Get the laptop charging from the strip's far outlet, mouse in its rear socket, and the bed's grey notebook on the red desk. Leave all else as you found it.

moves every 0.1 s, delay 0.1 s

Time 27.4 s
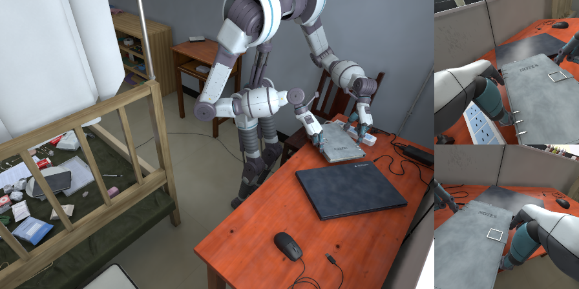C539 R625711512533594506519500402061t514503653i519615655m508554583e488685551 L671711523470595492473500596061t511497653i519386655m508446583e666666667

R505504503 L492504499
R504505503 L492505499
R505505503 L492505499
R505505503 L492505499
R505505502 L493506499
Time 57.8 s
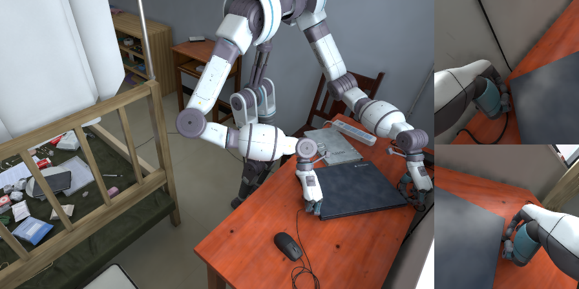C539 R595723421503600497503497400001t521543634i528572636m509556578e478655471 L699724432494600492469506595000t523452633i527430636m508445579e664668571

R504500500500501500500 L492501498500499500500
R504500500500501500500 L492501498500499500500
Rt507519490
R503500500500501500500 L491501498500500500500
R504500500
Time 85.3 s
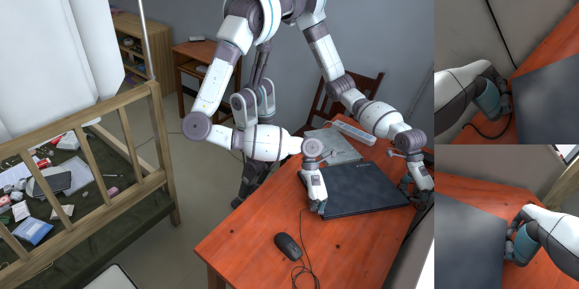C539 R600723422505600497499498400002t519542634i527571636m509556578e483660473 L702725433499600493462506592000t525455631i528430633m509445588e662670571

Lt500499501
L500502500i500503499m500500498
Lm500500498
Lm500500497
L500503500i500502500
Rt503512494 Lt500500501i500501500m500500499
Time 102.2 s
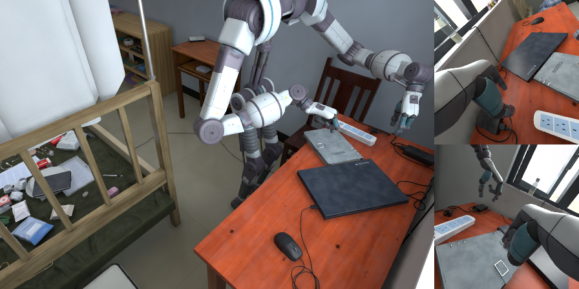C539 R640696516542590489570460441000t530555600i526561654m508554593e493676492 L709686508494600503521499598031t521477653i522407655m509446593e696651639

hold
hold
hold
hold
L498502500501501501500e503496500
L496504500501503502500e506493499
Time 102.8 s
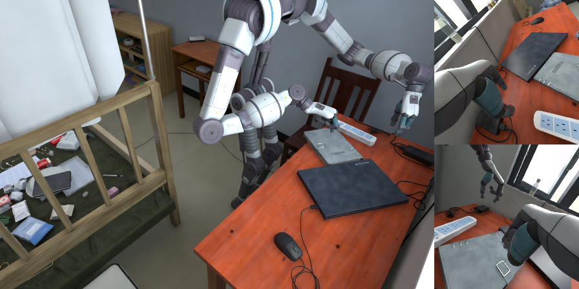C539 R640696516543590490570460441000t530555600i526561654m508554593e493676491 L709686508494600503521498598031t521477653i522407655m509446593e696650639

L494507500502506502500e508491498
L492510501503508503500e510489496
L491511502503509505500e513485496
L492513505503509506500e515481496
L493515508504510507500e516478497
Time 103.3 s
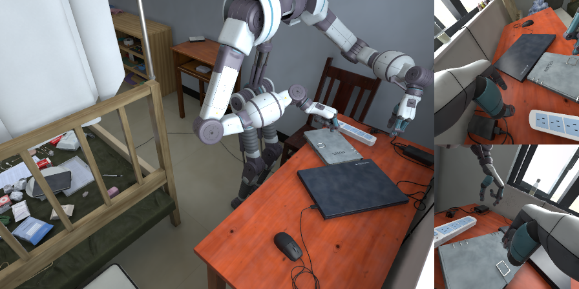C539 R640696516543590490570460441000t530555600i526561654m508554593e493676491 L705691508489599509534496594031t521477653i522407655m509446593e702643637

L495515511504510508500e517476496
L499516515505509509500e517474497
L503516519505508509500e517472498
L508513522504506509500e517470500
L512512525503504509500e515470502
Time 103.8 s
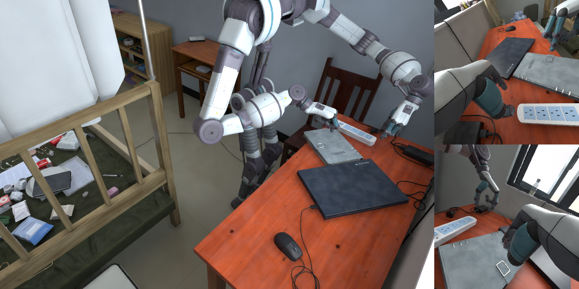C539 R640696516543590490570460441000t530555600i526561654m508554593e493676491 L703699516477595519550494587031t521477653i522407655m509446593e711629636

L516511526503502508500e514471503
L521508526503500507500e513471503
L523507527502499507500e511473504
L524504526501498506500e509475505
L524503525501496504500e507477506
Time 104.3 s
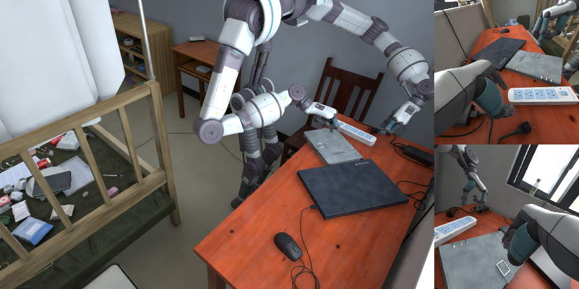C539 R640696516543590490570460441000t530555600i526561654m508554593e493676491 L712703530465591524552498585031t521477653i522407655m509446593e717615638

L523503523501496503500e505480505
L521500520500496503500e504483505
L518500516500497502500e504486504
L513501512500498501500e503490503
L508499507500498501500e502493502
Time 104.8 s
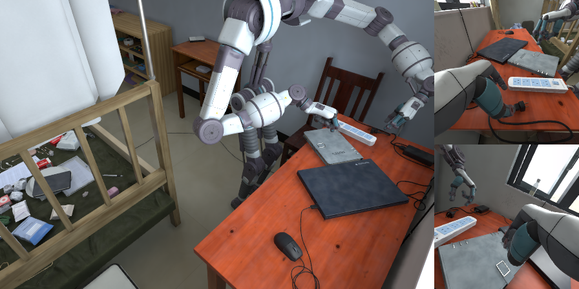C539 R640696517543590490570460441000t530555600i526561654m508554593e492676491 L723705540459588522546500589031t521477653i522407655m509446593e719607640

L505498503
hold
hold
hold
R508502505498499500500 L499503501501500502500t500497500i500502500
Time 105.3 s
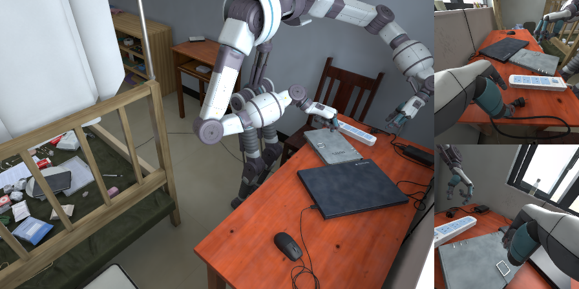C539 R640696516543590490570460441000t530555600i526561654m508554593e493676491 L725704541458588521545500589031t521477653i522407655m509446593e719606640

R517504512497497499500 L497507502503499506500t500494500i500505500
R529506519495495498500e527513509 L496512503505499510500
R536508524494494498500e534515511 L495515503506498513500t500495500i501505500
R540509526494494498500e537515513 L495517502506498514500t500494499i501506499m500500499
R539509527494493498500e536514514 L494518503506498513500t499500500i500501500m499500500
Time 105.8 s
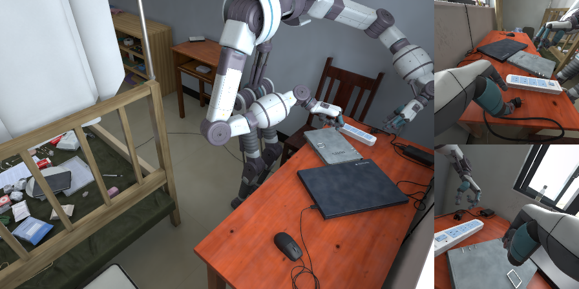C539 R653699525545588486573454450000t530555600i526561654m508554593e507683497 L722709543444579526543500590021t522471653i522413655m509446593e718613633

R539507527493493497500e536512512 L493518504505499511500t500498500i500503500
R538508528493493497500e536510512 L492520504504499508500t501489498i501511498m500500497
R539508527494493497500e536508512 L494517503503499505500t500501500i499500500m501500500
R538508525494493497500e535506511 L496512502i499496501m500500501
R531508522495494498500e529504508 L497510501t499506501i499494501m500500502
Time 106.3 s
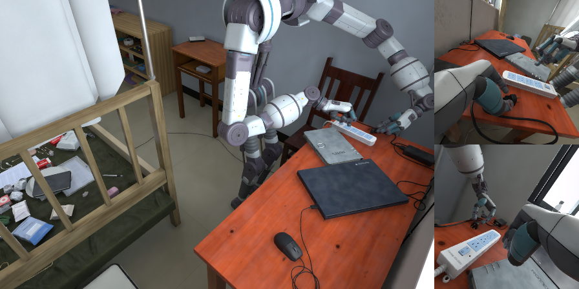C539 R674703538551584481576446465000t530555600i526561654m508554593e526688504 L719717545432567530541500591013t522466653i523418654m509446592e716621626

R523505516497496498500 L498506501
R512502508 L499503500
R503501502500499499500
R499500500500499500500
hold
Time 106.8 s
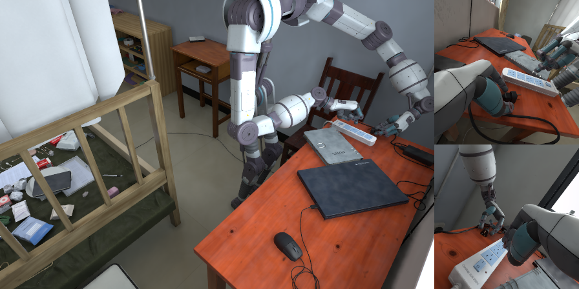C539 R683705544554582480577443471000t530555600i526561654m508554593e532689505 L718720545432567530541500591019t521470653i522415655m509446593e715622625

hold
hold
hold
hold
L500501500
L500502500
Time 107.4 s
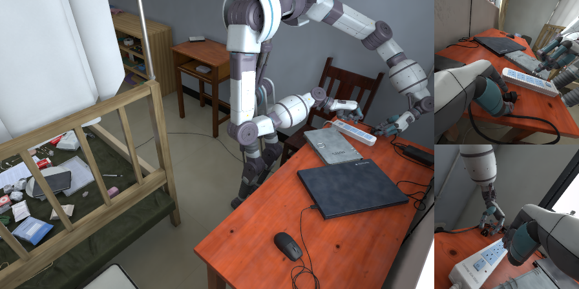C539 R682705544554582480577443471000t530555600i526561654m508554593e532689505 L718720545432567530541500591019t521470653i522415655m509446593e715622625

L500503500
L500503500
hold
L499502500
L499503500
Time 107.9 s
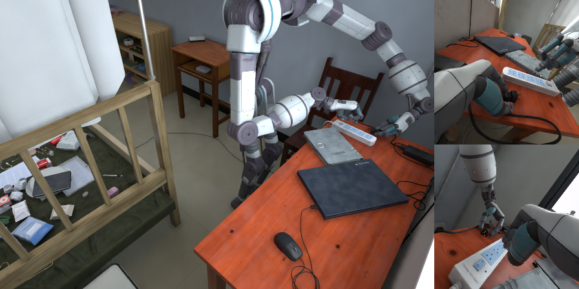C539 R682705544554582480577443471000t530555600i526561654m508554593e532688505 L718721545432567530541500591019t522470653i522415655m509446593e715623625

L500500500
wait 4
Lt499500500
hold
L500499500
L499497500t499498500i500501500
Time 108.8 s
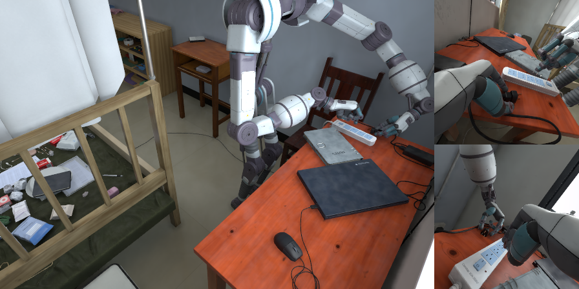C539 R682705544554582480577443471000t530555600i526561654m508554593e532689505 L718721545432567530541500591019t522470653i523415655m509446593e715623625

Lt500495500i501504500
L500499500t500495500
Lt500495500i500504500
Lt500496500i500504500
Lt500496500i500504500
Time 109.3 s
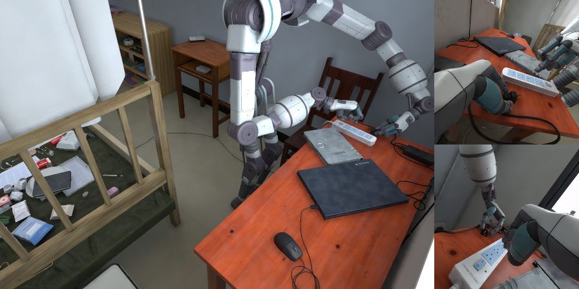C539 R682705544554582480577443471000t530555600i526561654m508554593e532689505 L718720545432567530541500591011t521464653i523419655m509446593e715622625

Lt500496500i500504500
Lt500496500i500504500
Lt500498499i500502499
Lt501493498i501507498m500500497
Lt501488496i502512496m500501496
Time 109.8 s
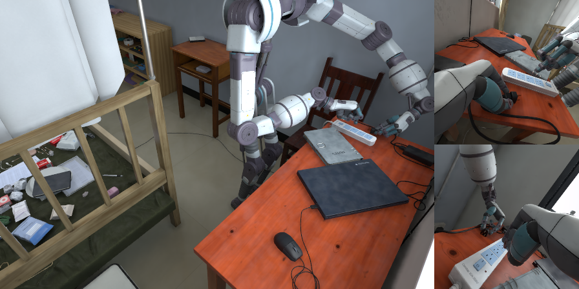C539 R682705544554582480577443471000t530555600i526561654m508554593e532689505 L718720545432567530541500591006t521460653i523423655m509446592e715622625

Lt501487496i502513496m500500496
Lt501487496m500500496
Lm500500496
Lm500500496
Lm500500496
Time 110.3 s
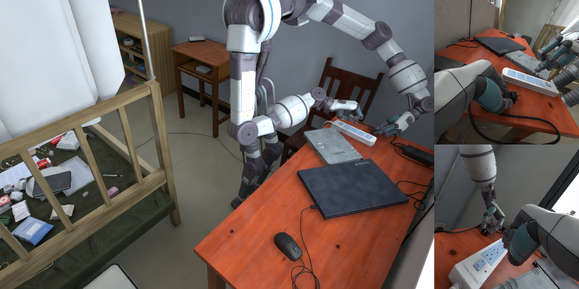C539 R682705544554582480577443471000t530555600i526561654m508554593e532689505 L718720545432567530541500591004t521459653i524423654m509446585e715622625

hold
L500499500m500500496
L500494500
L500486500
L500476500m500499498
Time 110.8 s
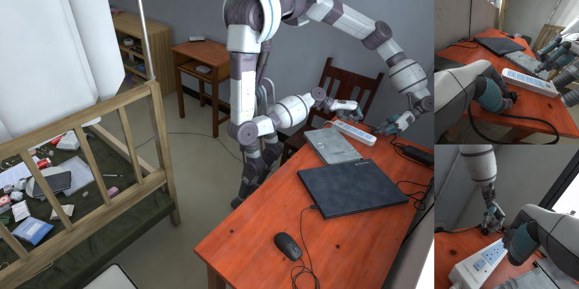C539 R682705544554582480577443471000t530555600i526561654m508554593e532689505 L718717545432567530541500591004t521459653i524423654m509446580e716621627

L500469500501498499500
L497469498507492495500e507470527
L494473496514485490500
L492481494518480487500
L491489494519477485500
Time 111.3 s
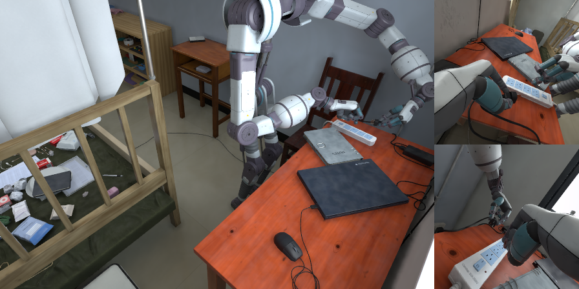C539 R683705544554582480577443471000t530555600i526561654m508554593e532688505 L716704544436570530522479595005t521459653i524423654m509445579e719606640

L491493494520477485500
L492493493519477485500e505467509
L492494492519478485500e506468500
L491494492519478486500e506471493
R500502500 L491494493519478486500
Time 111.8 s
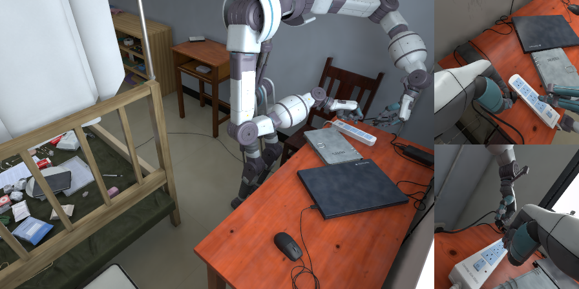C539 R682705544554582480577443471000t530555600i526561654m508554593e532689505 L711701540443576532475447581005t521459653i524423654m509445579e722590643

R501504500 L491494493519478485500
R501507500 L491496493520477485500
R501510500500499500500 L492497492520476484500
R502512500 L492498492519475484500
R502513499 L491499492518475483500e505491457
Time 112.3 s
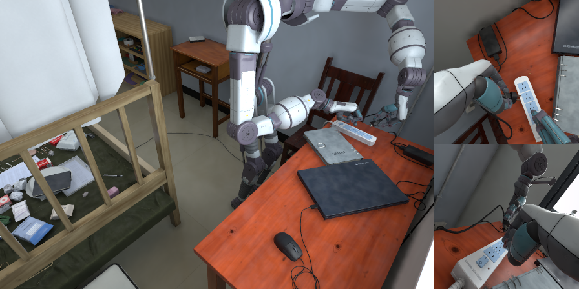C539 R683709544554582480577443472000t530555600i526561654m508554593e531689506 L707699537450579535432439541005t521459653i524423654m509445579e725582630

R501512500 L490501493517474483500e504494453
R500512500 L491502493516474483500t503488497e502498451
R500510500 L490503494516473483500e500502449
R501506500 L490502493516473482500
R500506500 L490503493516473482500
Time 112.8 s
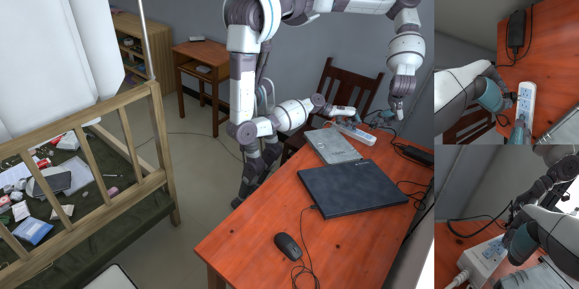C539 R684714544554582480577443472000t530555600i526561654m508554593e531689507 L703700534459585534409461488005t521460653i524424654m509445579e725581607

R500505500 L490504493516473483500
R500505500 L490503493516473483500e489513447
R500506500i500498499 L490504493516473483500e486515448
Ri500497499 L491504493514476485500e486515456
R500506499 L492503494512481488500e489515467
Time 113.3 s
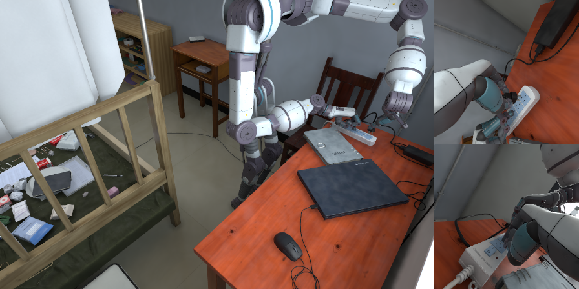C539 R683715544554582481577442472000t530555600i525562654m508554593e531689507 L699702530468587538420497440005t521460653i524424654m509445579e720587583

Ri500498499 L495502497508488493500e493511479
Ri501495498 L498501498504495497500
Ri500495499
Ri501493498
Ri501493498
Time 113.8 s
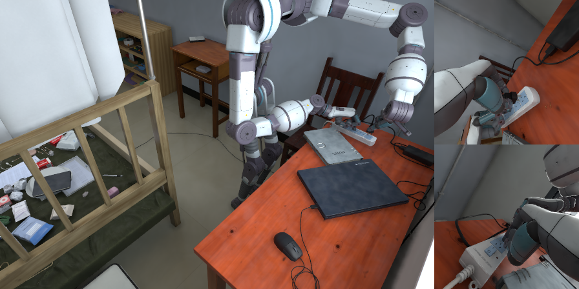C539 R683715544554582481577442472000t530555600i525562655m508554593e530689507 L697702530470586541427507432005t521460653i524424654m509445579e718590577

hold
Ri501493498
Ri501492497 L501501499
Lt504487496
hold
Ri501494498
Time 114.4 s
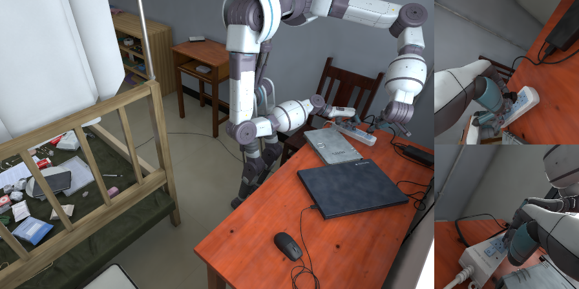C539 R684715544555582481577442472000t530554600i526561654m508554593e531689507 L697703530470586541427507432005t522459653i524424654m509445579e717590577

hold
Ri501494498 L500500500499499499500
Ri501493497 L500502501496499496500
L500505502493499494500
Ri501492497 L500504502493499494500
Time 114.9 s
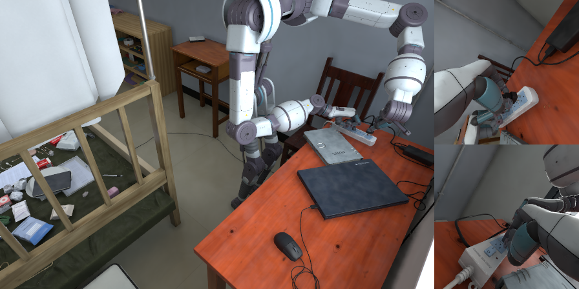C539 R684715544555582481577442472000t530555600i526561654m508554593e531689507 L697704530474589536428507431005t522459653i524424654m509445579e718590579

Ri501494498 L500502501495499495500
L500501501496499496500t501487496
Ri501492497 L500502501497499497500
Ri502490497m500500501
hold
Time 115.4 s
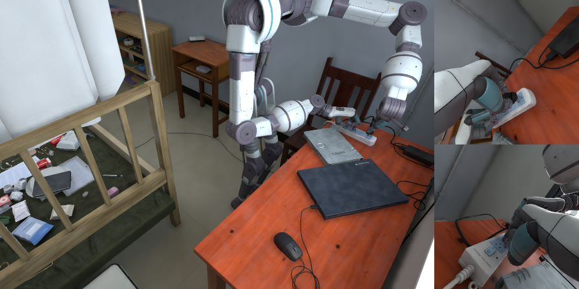C539 R684715544555582481577442472000t530555600i526561654m508554593e531689507 L697705530479593530429507430005t521459653i524424654m509445579e719590581

Ri502490496
L501501500
Ri501492497
Ri501491497m500501500 L500502500
hold
hold
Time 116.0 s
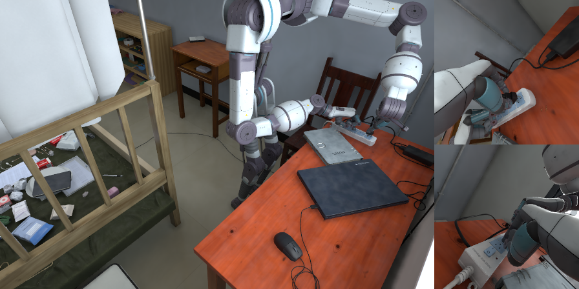C539 R684715544555582481577442472000t530554600i526560654m508554593e531689507 L697705530479593530429506430005t521459653i524424654m509445579e719590581

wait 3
L501502500
hold
L500502500
hold
hold
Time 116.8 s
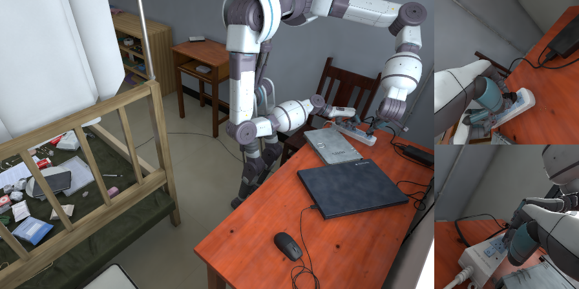C539 R684715544555582481577442472000t530554600i526560654m508555593e531689507 L697705530479593530429507430005t520459653i524424654m509445579e719590581

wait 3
L501499500
Rm500499500
L501499499
Ri501490496 L501500498
L501502498
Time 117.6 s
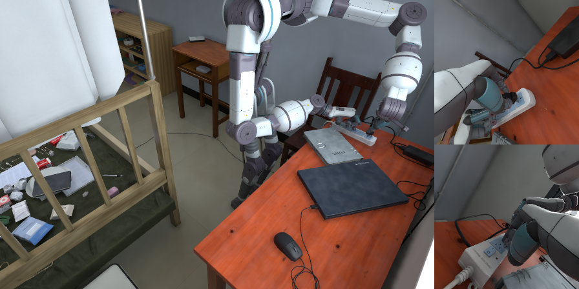C539 R684715544555582481577442472000t530554600i526560654m508554593e531689507 L698705530479593530429506430005t520459653i524424654m509445579e719590581

L501503499
Rm500501500 L501503500
hold
hold
hold
L500502500499500499500
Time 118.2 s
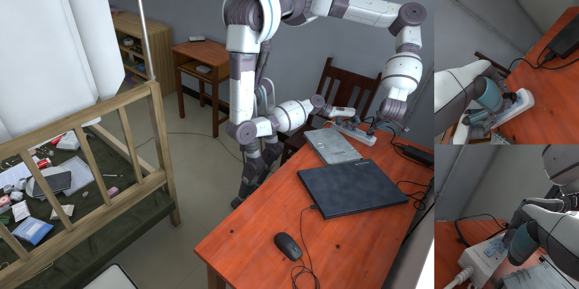C539 R684715544555582481577442472000t530555600i526560654m508554593e531689507 L698705529479593530429506430005t520459653i524424654m509445579e719590581

L499501501497500498500
L498501502496500497500
L498502501
L498502499
L498502498
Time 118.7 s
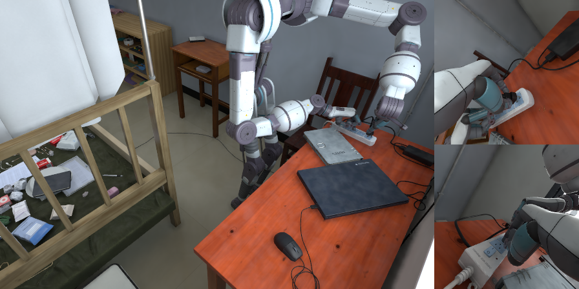C539 R684715544555581481577442472000t530555600i526560654m508554593e531689507 L697705530482595526429506430005t520459652i524423654m509445578e719590582

L498501498499500500500
L498501498
Ri502490496 L497502498
L497502498500501500500
hold
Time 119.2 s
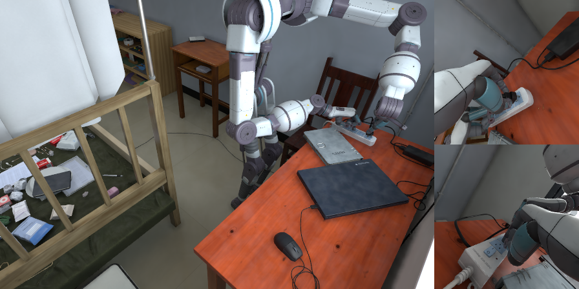C539 R684715544555581480577442472000t530555600i526560654m508554593e531689507 L696706529482595526429506430004t520458652i523422654m509445578e719590581

Ri502490496 L498501501499502500500
L498502504499503501500
Ri501489496 L498502505501504502500
Rm500500501 L499502504503505503500
Ri502490496 L500502501504504504500
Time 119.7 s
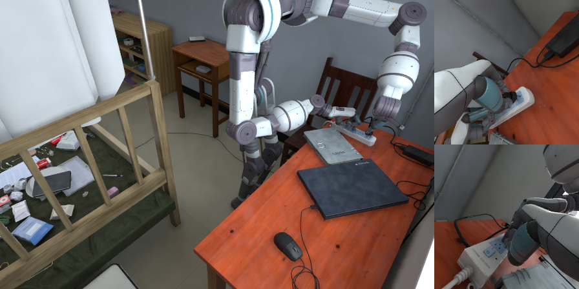C539 R684715544555581481576442472000t530555600i526560654m508554593e531689507 L696706530482594529426506433004t521458652i523423654m509445578e719590581

L502502499505503504500
Ri501491497 L502502499505500504500
Ri501492497 L502503499504496504500
Ri501491497 L503503500504493503500
L504502500504492503500
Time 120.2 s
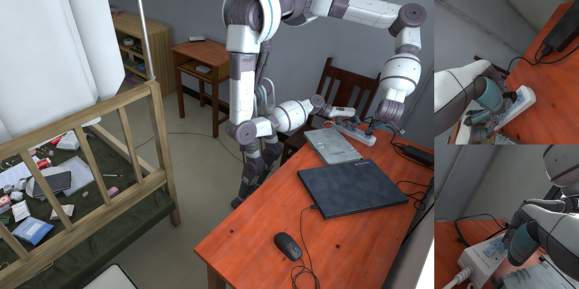C539 R684715544555582481577442472000t530554600i526559654m508554593e531689507 L696706530476590536426506433004t521458652i524423654m509445578e718592579

L504502500503491503500
Rm500501500 L504502500502492503500
Ri501491497 L502502500503496503500
L501502499503500502500
L500502497502505502500
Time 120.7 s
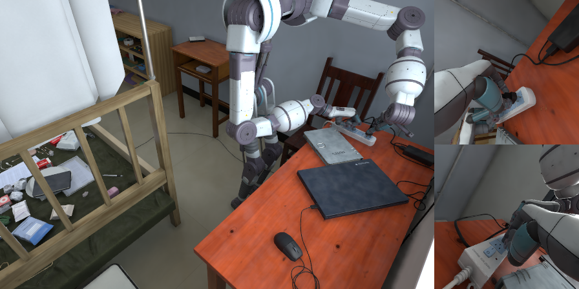C539 R684715544554582481577442472000t530554600i526559653m508555593e531689507 L697706530467587538433507426004t520459652i524423654m509445578e717595578

L500502496502509502500
Rm500499499 L499501497502510502500
Ri501492497 L499501497502508501500
L501501499501503500500
L502501500500498500500
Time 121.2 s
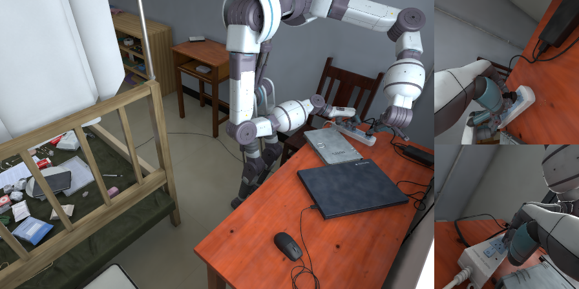C539 R684715544555582481577442472000t530555600i526560654m509554592e531689507 L697706528470584545424507436005t521459652i524423654m509445578e716595574

L503501500499494500500
Rm500500501 L503502500498494499500
L502501500498496498500
L501501500498498498500
hold
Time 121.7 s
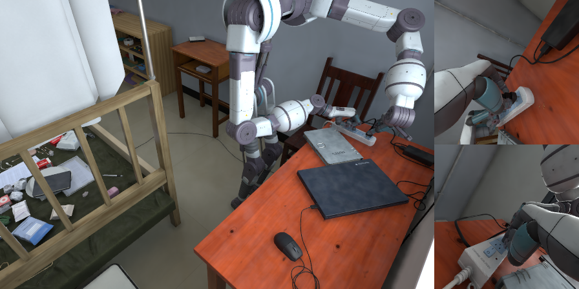C539 R684715544554582481577442472000t530554600i526559654m508554593e531689507 L698707528468586540429507430005t520459652i524423654m509445578e717595577

L501501500499500499500
hold
hold
L501502500
L501506500
L501510500
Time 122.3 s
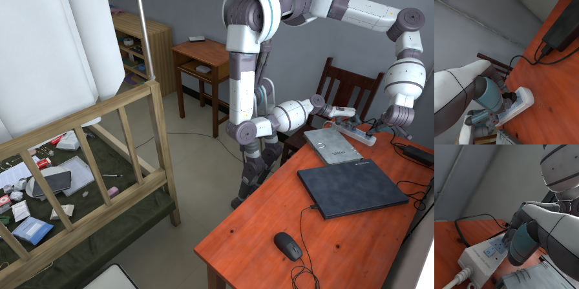C539 R684715544555582481577442472000t530554600i526560654m508554593e531689507 L698707528469587539429507430004t520459652i524423654m509445578e717595577

L500513500
L500513501
L500512502
L501512502
L501513502
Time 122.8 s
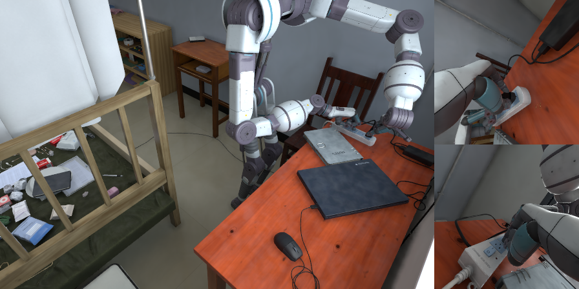C539 R683715544555582481577442472000t530554600i526560654m508554593e531689507 L698709528469587539429507430004t518458652i524423654m509445578e716597576

L500514503
hold
hold
hold
L501509503
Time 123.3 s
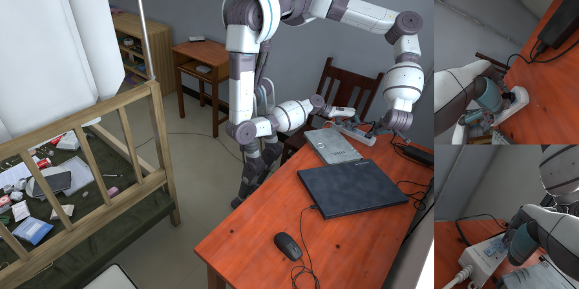C539 R683715544555582481577442472000t530554600i526560654m508554593e531689507 L698711528470587540429507430004t517458652i524423654m509445578e715598575

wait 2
L501507503t505491498i502511497m500500502
Ri501490496 L501504503t504500500i500502499
Lt504510501i499492500m500501508
Lt504513501i499489500m500501513
Lt504513501i499489501m499500512
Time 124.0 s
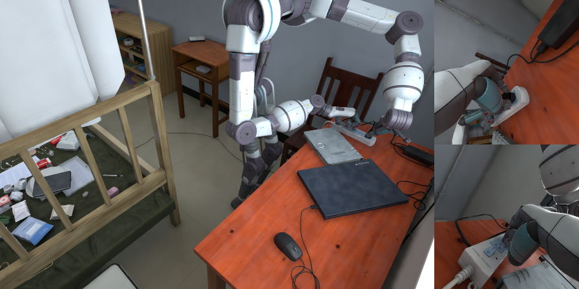C539 R684715544555582481577442472000t530555600i526559653m508554593e531689507 L698711528469587539429507430012t520464652i523419654m509446583e716598576

R500506500 L500501501t501507501i499495501m499499509
R499500500 Lt500502500m499499507
R498494501i501491497 L500501502i500501500m500498506
R495487505i501494498 L502495500t500499500
R491483511i500499500 L503487497
